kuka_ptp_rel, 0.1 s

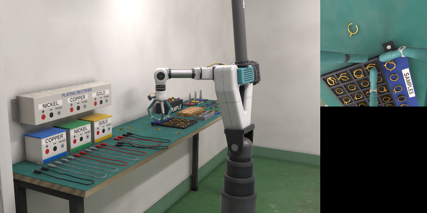R joints 88 49 -83 88 -97 91 -96, 591 -239 13, 0 -2 -100, 70 -72 2, 25, tips 0 -19 168, 17 9 168, -17 9 168. Torso joints 263. Base. Camera -594 1526 542, 55 -81 -19, -83 -56 0

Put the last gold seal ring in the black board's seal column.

PTP_REL {A1 0.60, A2 -4.19, A3 -0.43, A4 -4.96, A5 -0.38, A6 0.21, A7 -5.54}
GRIP(25.9)
